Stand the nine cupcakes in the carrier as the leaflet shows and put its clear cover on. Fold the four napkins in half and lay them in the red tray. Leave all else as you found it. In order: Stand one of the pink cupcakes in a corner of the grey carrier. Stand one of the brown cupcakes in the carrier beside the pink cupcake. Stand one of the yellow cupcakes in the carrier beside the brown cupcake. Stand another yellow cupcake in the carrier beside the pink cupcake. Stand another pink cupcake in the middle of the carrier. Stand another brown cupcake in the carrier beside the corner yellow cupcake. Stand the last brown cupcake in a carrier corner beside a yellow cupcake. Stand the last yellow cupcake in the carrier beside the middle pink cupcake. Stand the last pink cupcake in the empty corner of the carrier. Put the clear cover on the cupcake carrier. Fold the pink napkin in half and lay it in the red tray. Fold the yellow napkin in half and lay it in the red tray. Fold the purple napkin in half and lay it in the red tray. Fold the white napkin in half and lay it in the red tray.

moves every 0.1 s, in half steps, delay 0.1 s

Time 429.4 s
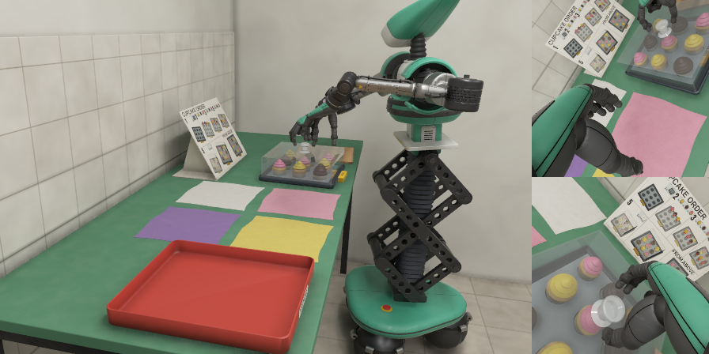C517 R542607722495600502400495499060t515509624i524584625m506585625r490540566l478539559e593579803 L547585639500600500565500424081t515501624i521406626m504405625r488405622l472403606e641540591

R499462538496500498500 L488514570500484500500t500496500i500501500m500501500r500506500l501507503
R497478550 L487516584503476501500t500483500i500509500m500505500r500506500l500510502
R497490555496500498500 L484518595503468501500t500496500i500503500m500504500l500507501
R497496555496500498500 L483520602503464501500m500505500
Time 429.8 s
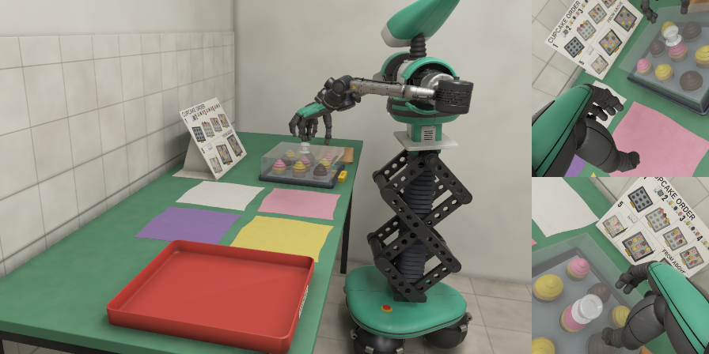C517 R542601729496600500400496500060t515509624i524584625m506585625r490540566l478539559e594576808 L545589654501600502574501432060t515488625i521415626m504412625r488414622l473413609e634542591

R497496555495500499500 L482522603504462500500t500498500i500502500
R497496555496498498500e532486551 L482520603504462500500t500502500i500501500m500502500r500501500
R499494554496498498500 L482520603504462500500
R497494555496500498500 L483520602504462500500e401526544
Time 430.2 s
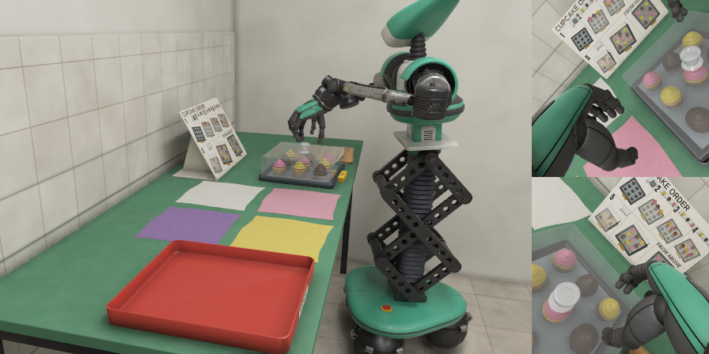C517 R542600742498600496400498499060t515509624i524584625m506585625r490540566l478539559e601574820 L541594677502600504590500456055t515488625i521418626m504417625r488416622l472414609e614548596

R498496552496500498500 L484520600504464500500
R498496548496500498500 L482516589503466501500
R498496540 L485514578503472501500
R499496531497500499500 L490512559503478501500
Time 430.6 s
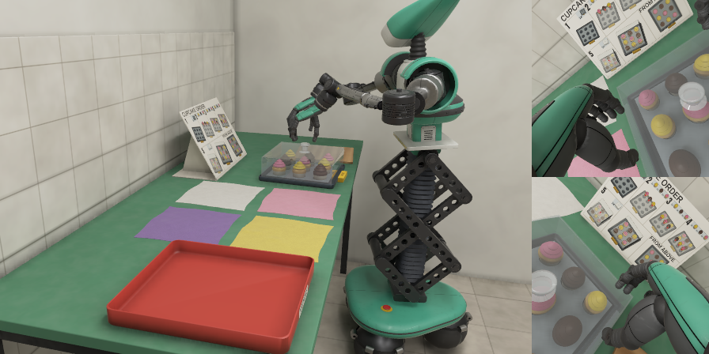C517 R541599750499600494400499499060t515509624i524584625m506585625r490540566l478539559e607572826 L538597694501600506597500475056t515489624i521418626m504417625r488416622l472414609e600552605

R500498521 L494508541503484501500
R500498512 L496504521
L500500507
hold
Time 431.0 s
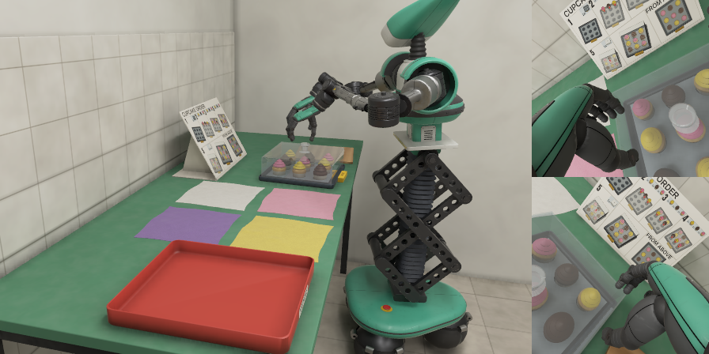C517 R541599754499600493400499499060t515509624i524584625m506585625r490540566l478539559e610571829 L537599702501600507599501484056t515489624i521418626m504417625r488416622l472414609e591555613

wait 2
Rt500499500i500501500
Rt500495501i499506502m500503501r500499505l501499501
Rt500487500i498512501m499511501r499502527l502497513
Rt500482499i497518499m498517501r497529551l499509538
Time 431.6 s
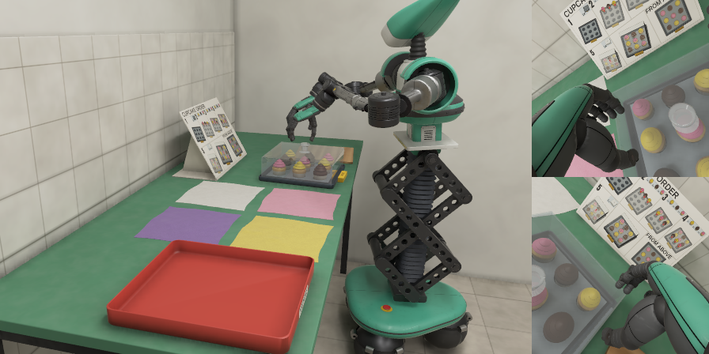C517 R541599754499600493400499499062t515508625i524586626m506585625r490540567l479539559e610571829 L537599702500600507599501484056t515489624i521418626m504417625r488416622l472414609e591555613

Rt500484498i498512498m498518499r496556550l493541548
Ri499509498r499557530l491565530
Rr500539507l494556506
Rm500502500r501520498l498527495
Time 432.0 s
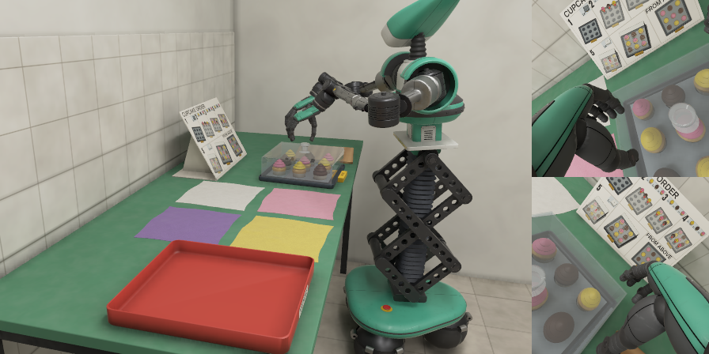C517 R541599754499600493400499499096t515489623i521604625m504605625r487592624l472586609e610571829 L537599702500600507599501484056t515489624i521418626m504417625r488416622l472414609e591555613

Rr500511498l501508496
Rl501503499
Rl501503498 B500503499
B499508498
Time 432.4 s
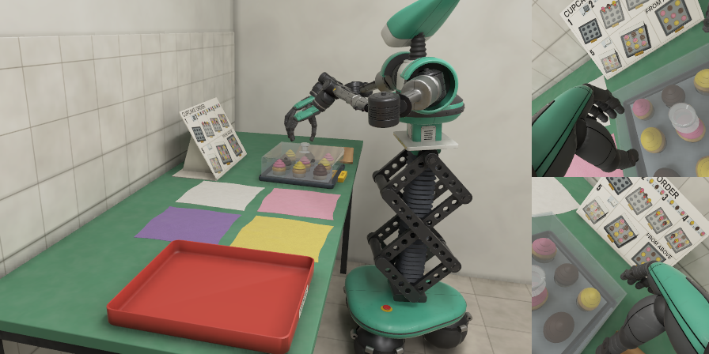C517 R541599754499600493400499499096t515488623i521605624m504606625r487607621l473600604e610571829 L537599702500600507599501484056t515489624i521418626m504417625r488416622l472414609e591555613

B499516496
B498523494
B498531492
B497538491
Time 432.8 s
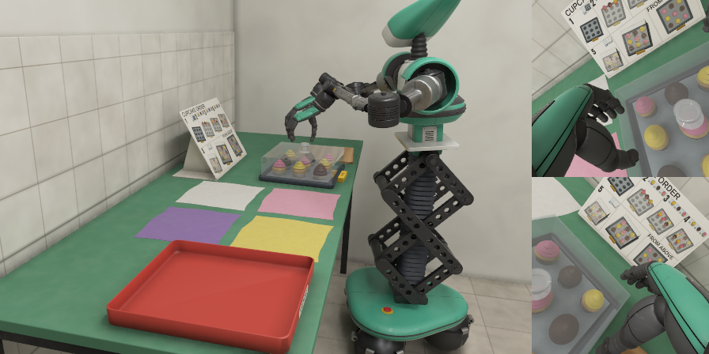C517 R541599749499600493400499500096t515488623i521605624m504606625r487607621l473602604e612571821 L537599697501600507598501483056t515489624i521418626m504417625r488416622l472414609e589555605

B497544490
B497549488
B497553486
B496557485
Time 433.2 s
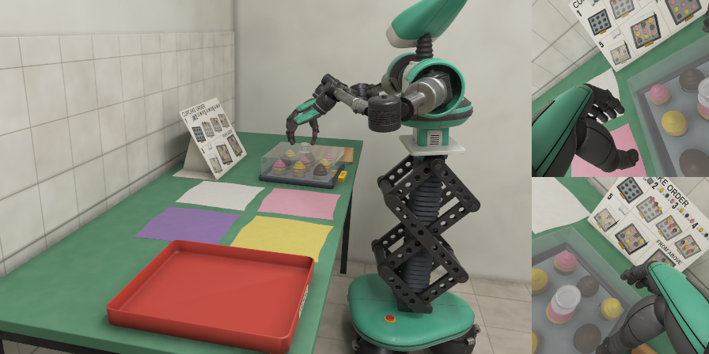C517 R542599736499600493400499503096t515488623i521605624m504606625r487607621l473602604e614571809 L536599684501600507598501480056t515489624i521418626m504417625r488416622l472414609e587555593

B496560485
B496563485
B496564484
B495564484
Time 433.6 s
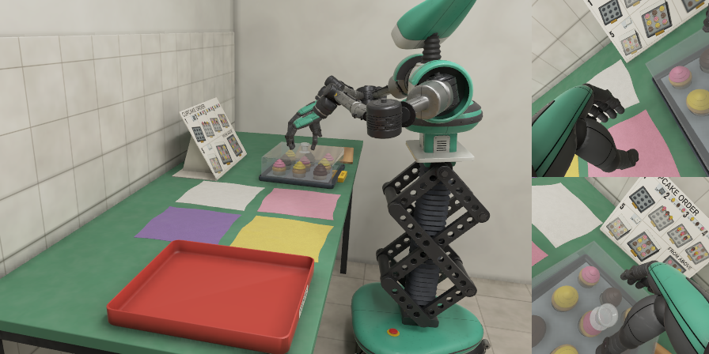C517 R543599714499600493400499507096t515488623i521605624m504606625r487607621l473602604e618571780 L534599662501600507597501475056t515489624i521418626m504417625r488416622l472414609e579555567

B496563484
B496562485
B496559485
B496556486
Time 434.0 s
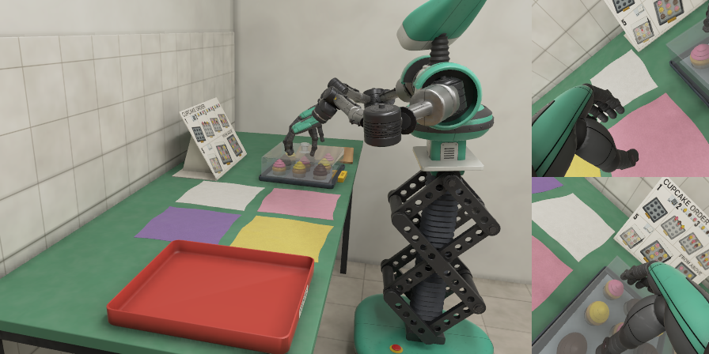C517 R542599696498600493401499511096t515488623i521605624m504606625r487607621l473602604e620571763 L532599645501600507596501472056t515489624i521418626m504417625r488416622l472414609e574555550

B497552487
B497547488
B497541490
B497534491
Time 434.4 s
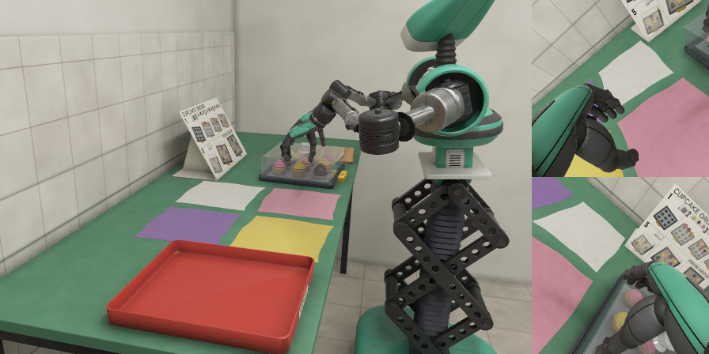C517 R541599679498600494401499515096t515488623i521605624m504606625r487607621l473602604e621571743 L529599628502600507595501468056t515489624i521418626m504417625r488416622l472414609e568555532

B498528493
B499521495
B499513497
B499506499
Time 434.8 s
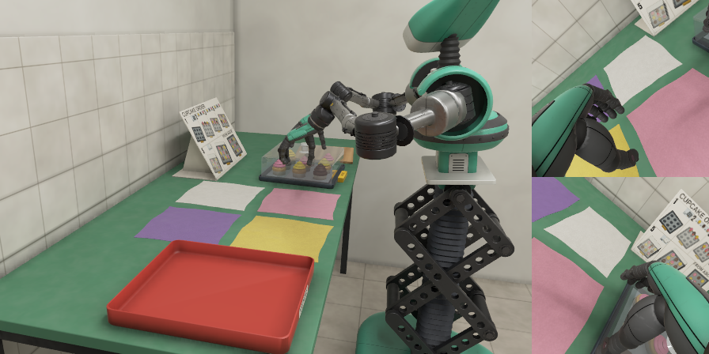C517 R540599669498600494401499517096t515488623i521605624m504606625r487607621l473602604e622571731 L527599618502600507594501466056t515489624i521418626m504417625r488416622l472414609e564555522

hold
hold
hold
hold
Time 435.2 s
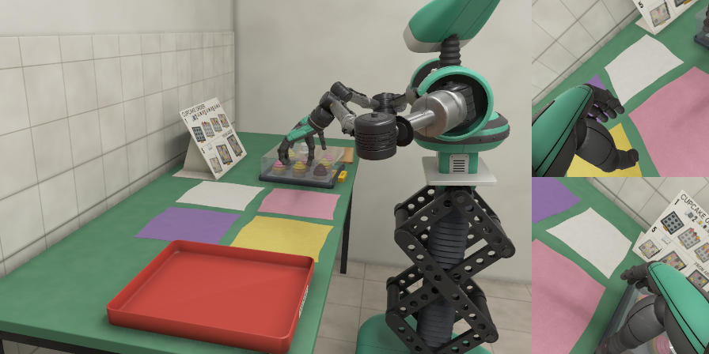C517 R540599669498600493401499517096t515488623i521605624m504606625r487607621l473602604e622571730 L527599618502600507594501466056t515489624i521418626m504417625r488416622l472414609e564555520

hold
hold
hold
hold
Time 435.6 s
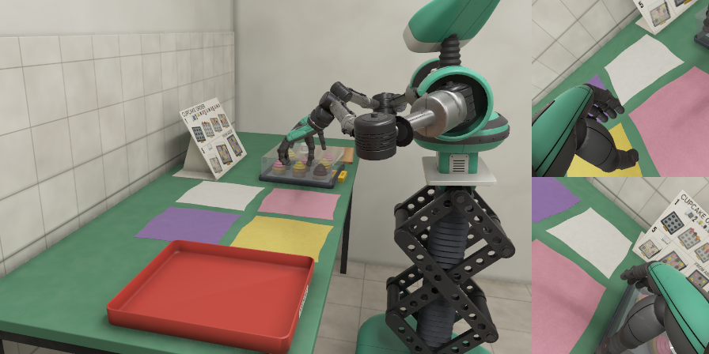C517 R540599668498600493401499517096t515488623i521605624m504606625r487607621l473602604e622571730 L527599617502600507594501466056t515489624i521418626m504417625r488416622l472414609e564555520

hold
hold
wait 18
R501512497t500504501i500497501m500499500r500498500l499498501 L500512500
R500526496t500511501i500490501m500493500r500493500l499494503 L500526500
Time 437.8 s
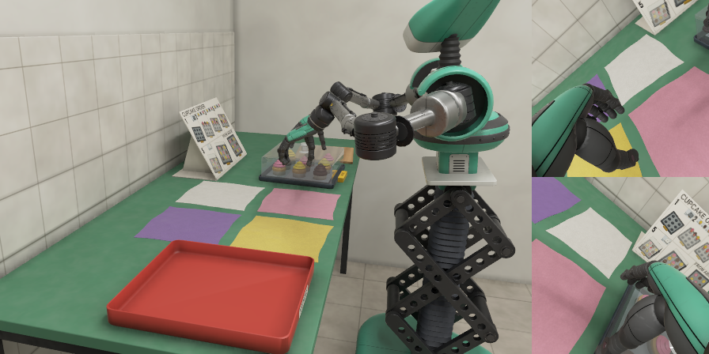C517 R540599668498600493401499517096t515488623i521605624m504606625r487607621l473602604e622571730 L527599617502600507594501466056t515489624i521418626m504417625r488416622l472414609e564555520

R499542494t500516501i500485501m500488500r500488500l500490505 L500540500
R499548494501500502500t500513500i500487500m500488500r500488500l500488503 L498546501501500502500
R499552494t500512500i500489500m500488500r500488500l500494502 L497550499
R500552493t500506500i500495500m500488500r500488500l500496501 L499552498
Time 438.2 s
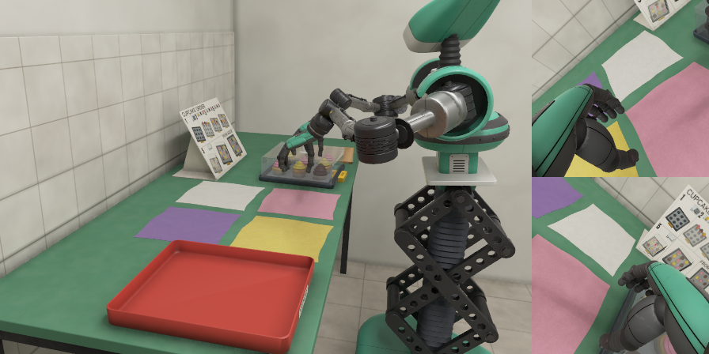C517 R540607667498600494401499517073t515504624i521590625m504594625r488594621l473588609e623575729 L526607617501600507594501466056t515489624i521418626m504417625r488416622l472414609e564559520

R499550491t500505500i500495500m500494500r500495500l500498500 L499550498
R499550491i500497500m500495500r500495500 L500550500
R499550494501500502500t500503500i500499500m499500500 L498550501501500502500
R499552494t501509500i500496500m500498500 L498550501e502514503
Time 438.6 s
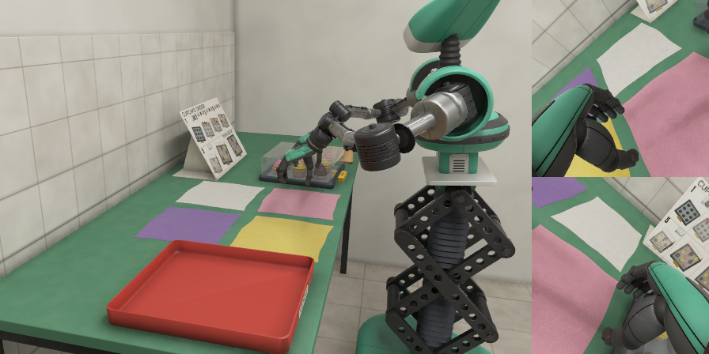C517 R540616666498600494401499517060t515510624i521584625m504586625r488586621l473585609e624578727 L526616617501600507594501466056t515489624i521418626m504417625r488416622l472414609e565562520

R499552494t500501500i500499500m500499500 L499550498501498502500
R499550494m500498500 L499548498
R500546493499498503500t500496500e504510495 L499546498
R500542496 L498544501
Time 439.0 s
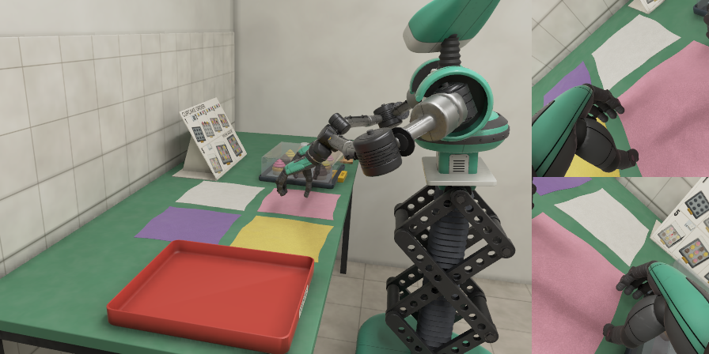C517 R539627665497600494401498517055t515513624i521582625m504584625r488584621l473585609e625582725 L526627617500600507594502467056t515489624i521418626m504417625r488416622l472414609e566566521

R500540500 L498540501
R500538500t500499500 L501538502
R500534500 L500532500
R500528500 L500528500
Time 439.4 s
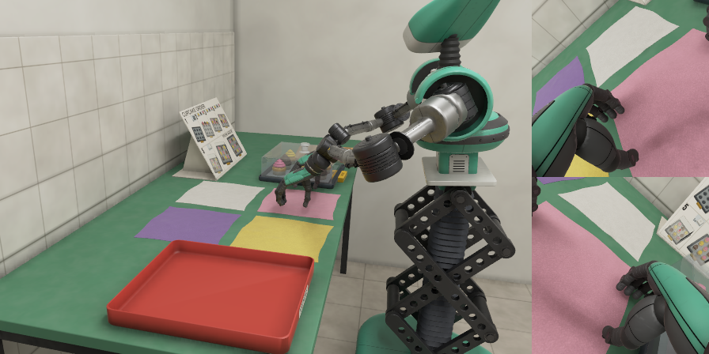C517 R539636664496600494401497516057t515511624i521583625m504583625r488584621l473585609e626584724 L526636617500600507594502467056t515489624i521418626m504417625r488416622l472414609e567570523

R501520502 L500520500
R502514499 L502514499
R502514499 L500510500
R501518502 L498510501
